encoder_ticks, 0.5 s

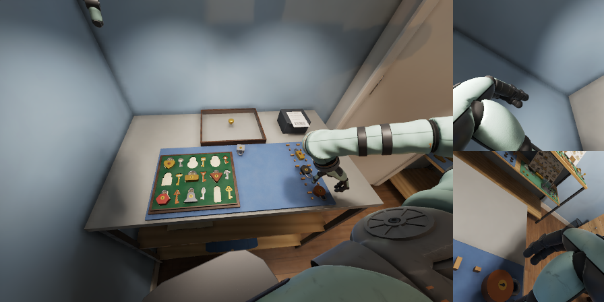R joints 35 100 -61 128 116 -117 -144, 237 -471 69, 0 0 -100, -68 -74 0, 60, tips 12 3 105, 20 76 106, 5 76 105. L joints 150 42 -102 83 132 -100 100, 479 27 516, 13 15 -98, -98 -10 -15, 81, tips 13 10 103, 18 -89 104, 3 -90 105. Torso joints 287. Base. Head -22 45. Camera 108 -33 563, 60 -27 -75, -38 -93 3
2451,3188,1354,3506,3367,712,408,60,12,3,105,20,76,106,5,76,105,3753,2525,887,2991,3555,908,3188,81,13,10,103,18,-89,104,3,-90,105,287,0,0,2048,1795,2557

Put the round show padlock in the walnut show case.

2438,3175,1348,3497,3337,720,401,58,12,4,105,20,74,106,5,73,105,3753,2524,887,2991,3555,907,3188,81,13,10,103,18,-89,104,3,-90,105,287,0,0,2048,1796,2557
